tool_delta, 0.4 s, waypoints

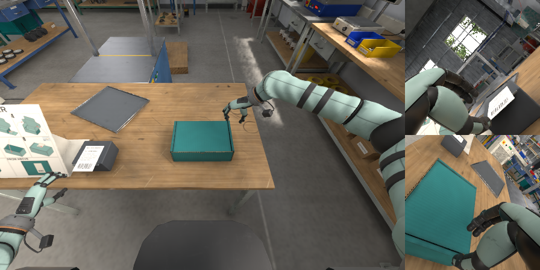R 127 443 417, 0 100 0, -94 0 34, 40, tips 13 13 104, 18 65 106, 4 66 105. L -454 484 170, 0 71 70, 0 70 -71, 33, tips 13 -16 104, 18 -63 105, 3 -62 105. Base. Head 0 48. Camera 1406, 0 80 61, 100 0 0

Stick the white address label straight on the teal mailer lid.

R500501500500500500499t500501499m500500500 L501492558527500501501t500500500i500500500m500500500 B500500500
